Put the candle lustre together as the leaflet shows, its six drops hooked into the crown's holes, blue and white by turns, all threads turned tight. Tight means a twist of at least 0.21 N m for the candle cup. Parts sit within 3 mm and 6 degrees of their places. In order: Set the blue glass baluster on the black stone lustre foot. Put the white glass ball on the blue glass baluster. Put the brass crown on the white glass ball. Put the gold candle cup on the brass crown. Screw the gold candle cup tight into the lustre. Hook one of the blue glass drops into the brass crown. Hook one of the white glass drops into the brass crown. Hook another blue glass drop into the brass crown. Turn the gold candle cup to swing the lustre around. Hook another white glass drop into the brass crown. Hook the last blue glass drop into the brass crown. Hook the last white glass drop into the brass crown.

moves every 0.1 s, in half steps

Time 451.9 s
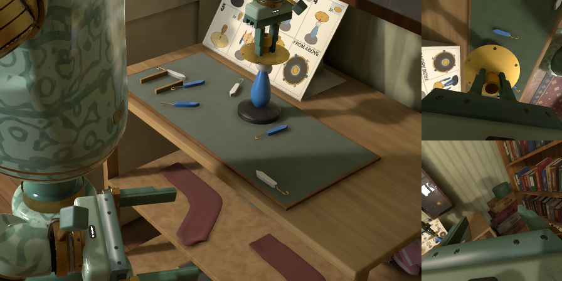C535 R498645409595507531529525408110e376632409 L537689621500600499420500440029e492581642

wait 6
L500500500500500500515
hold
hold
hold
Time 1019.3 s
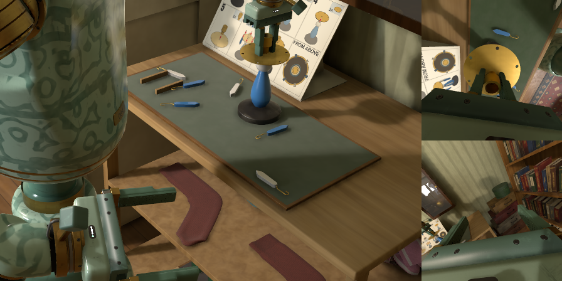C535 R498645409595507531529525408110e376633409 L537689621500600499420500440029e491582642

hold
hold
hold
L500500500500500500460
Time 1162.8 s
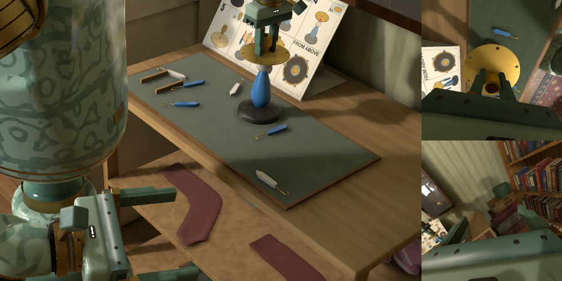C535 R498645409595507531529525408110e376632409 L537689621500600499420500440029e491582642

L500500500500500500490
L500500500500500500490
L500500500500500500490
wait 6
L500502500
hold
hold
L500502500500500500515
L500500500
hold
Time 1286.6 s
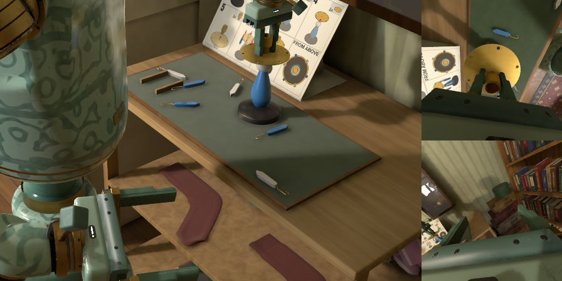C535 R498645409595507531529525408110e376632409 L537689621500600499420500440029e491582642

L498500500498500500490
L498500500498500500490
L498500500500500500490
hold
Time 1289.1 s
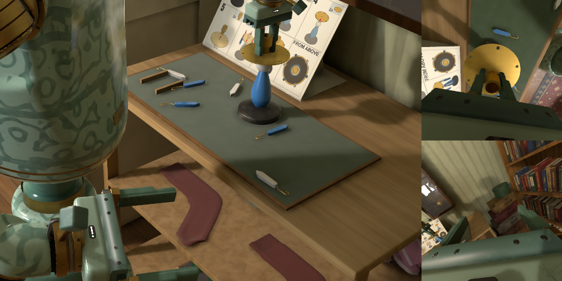C535 R498645409595507531529525408110e376632409 L537689621500600499420500440029e491582642

hold
L500500500
hold
hold
L498500500500500500460
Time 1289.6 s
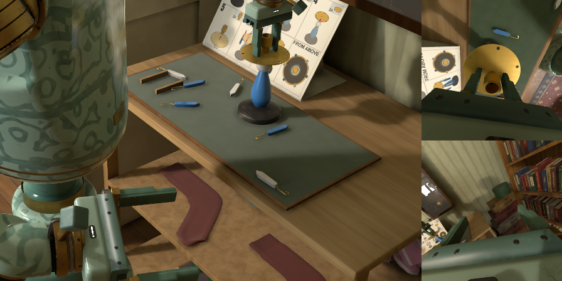C535 R498645409595507531529525408110e376632409 L537689621500600499420500440044e491582642

L498500500500500500460
L500500500500500500464
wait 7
L500502500
hold
hold
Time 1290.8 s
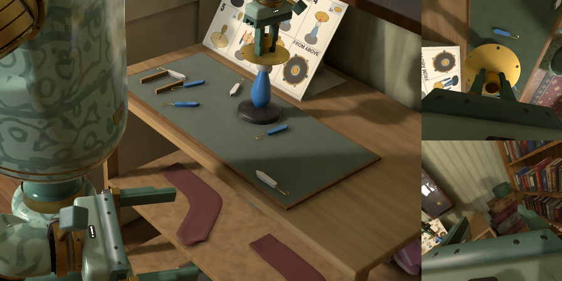C535 R498645409595507531529525408110e376632409 L537689621500600499420500440029e491582642

L500502500500500500515
L500500500
hold
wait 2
L500500500500500500460
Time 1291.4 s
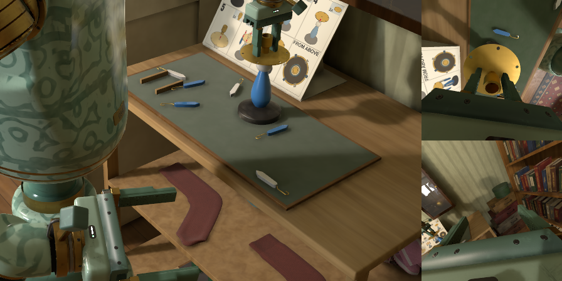C535 R498645409595507531529525408110e376632409 L537689621500600499420500440044e491582642

L500500500500500500460
L500500500500500500460
L500500500500500500490
L500500500500500500490
L500500500500500500490
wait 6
L498502500
hold
hold
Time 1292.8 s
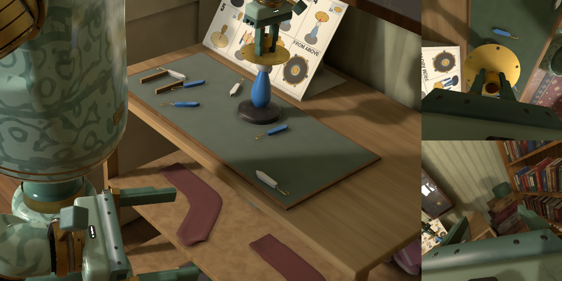C535 R498645409595507531529525408110e376632409 L537689621500600499420500440029e491582642

L500502500498500500515
L500500500
hold
hold
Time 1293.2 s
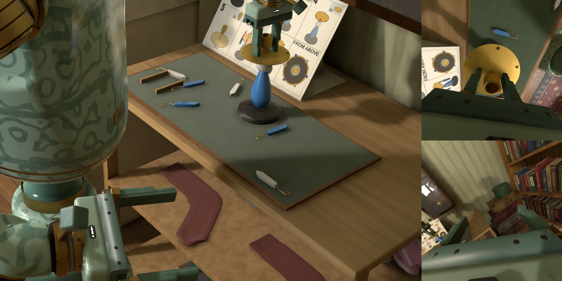C535 R498645409595507531529525408110e376632409 L537689621500600499420499440044e491582642

L498500500500500500460
L498500500500500500460
L500500500500500500468
hold
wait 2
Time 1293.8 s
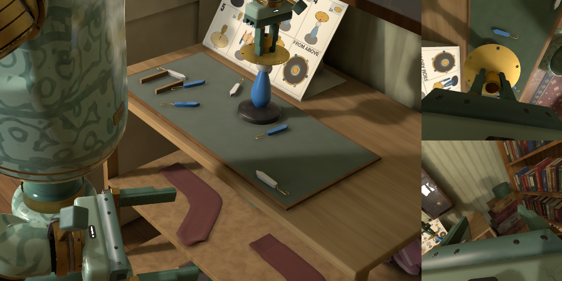C535 R498645409595507531529525408110e376632409 L537689621500600499420499440029e491582643

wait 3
L500502500500500500515
L500500500
hold
hold
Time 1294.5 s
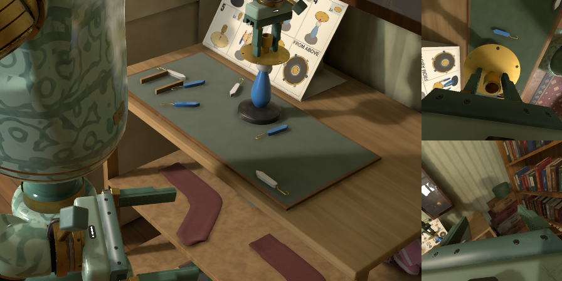C535 R498645409595507531529525408110e376632409 L537689621500600499420499440044e491582642

L498500500500500500460
L498500500500500500460
L500500500500500500471
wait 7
L500502500
hold
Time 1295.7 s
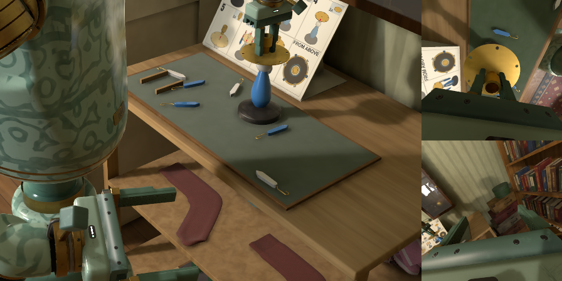C535 R498645409595507531529525408110e376632409 L537689621500600499420499440029e491582642

hold
L500502500500500500515
hold
L500500500
hold
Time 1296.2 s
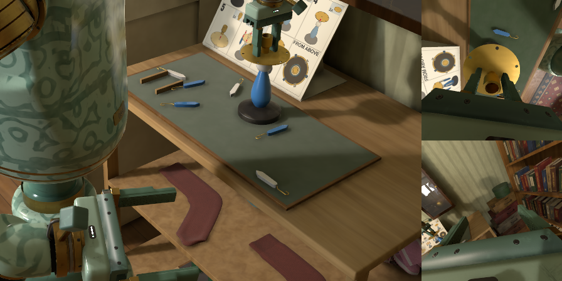C535 R498645409595507531529525408110e376632409 L537689621500600499420499440044e491582642

hold
L498500500500500500460
L498500500500500500460
L500500500500500500460
L500500500500500500490
L500500500500500500490
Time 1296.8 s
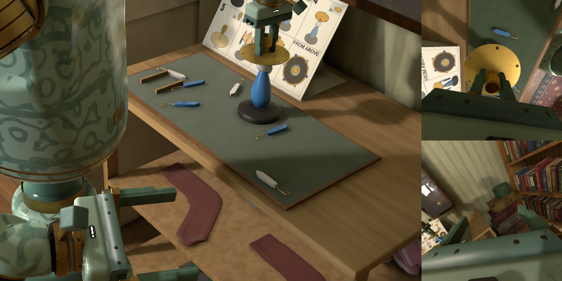C535 R498645409595507531529525408110e376632409 L537689621500600499420499440029e491582642

L500500500500500500490
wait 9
L500500500500500500515
hold
hold
hold
L498500500500500500460
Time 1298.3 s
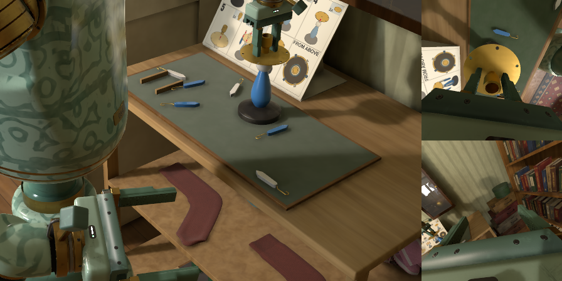C535 R498645409595507531529525408110e376632409 L537689621500600499420500440044e491582642

L498500500500500500460
L500500500500500500460
L500500500500500500490
L500500500500500500490
L500500500500500500490
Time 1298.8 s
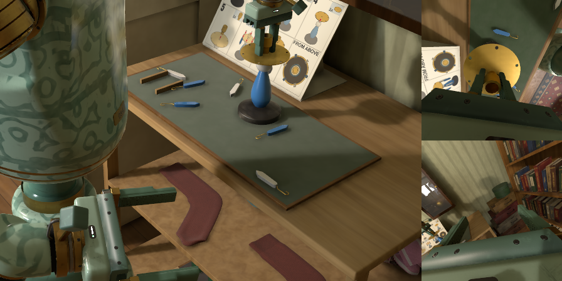C535 R498645409595507531529525408110e376632409 L537689621500600499420500440029e491582642

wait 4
L500502500
hold
hold
L500502500500500500515
hold
L500500500
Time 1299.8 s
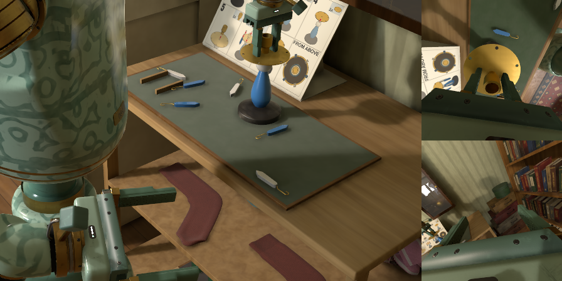C535 R498645409595507531529525408110e376632409 L537689621500600499420500440044e491582642

hold
hold
L498500500500500500460
L498500500500500500460
L500500500500500500471
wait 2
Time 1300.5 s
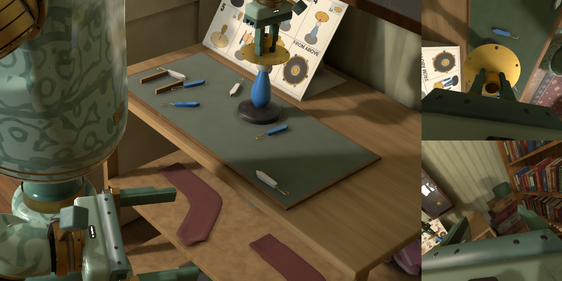C535 R498645409595507531529525408110e376632409 L537689621500600499420500440029e491582642

hold
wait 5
L500502500500500500515
L500500500
hold
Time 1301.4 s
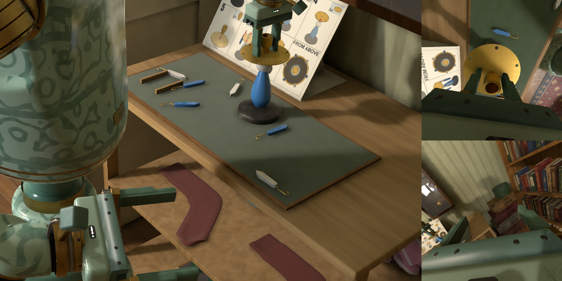C535 R498645409595507531529525408110e376632409 L537689621500600499420500440044e491582642

hold
L498500500500500500460
L498500500500500500460
L498500500498500500470
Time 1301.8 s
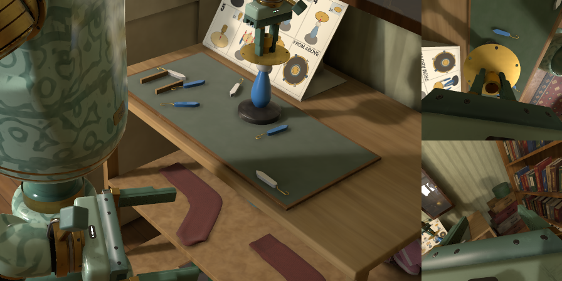C535 R498645409595507531529525408110e376632409 L537689621500600499420500440029e491582642

hold
L500500500500500500500
hold
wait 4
L498502500500500500515
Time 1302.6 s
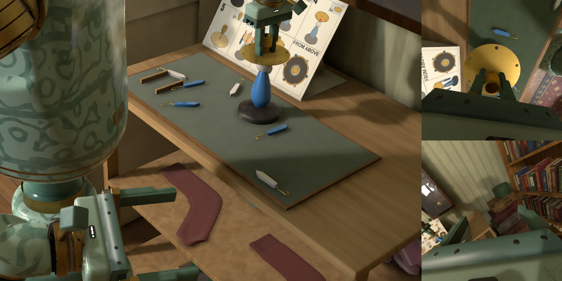C535 R498645409595507531529525408110e376632409 L537689621500600499420500440029e491582642

L498500500
hold
L500500502
L500500502500500500460
L500500500500500500460
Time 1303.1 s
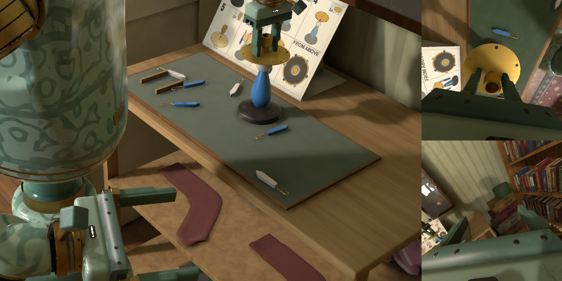C535 R498645409595507531529525408110e376632409 L537689622500600499420500440042e491582642

L500500500500500500460
L500500500500500500490
L500500500500500500490
L500500500500500500490
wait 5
L500502500
hold
hold
L500502500500500500515
hold
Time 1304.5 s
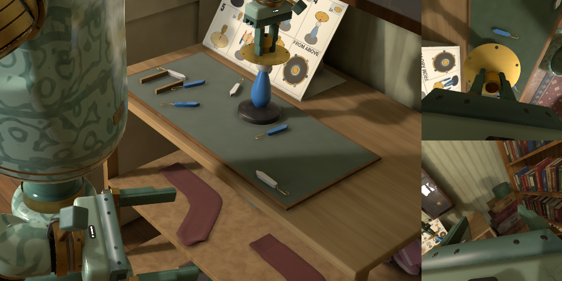C535 R498645409595507531529525408110e376632409 L537689622500600499420500440031e491582642

L500500500
hold
hold
L500500500500500500460
L500500500500500500460
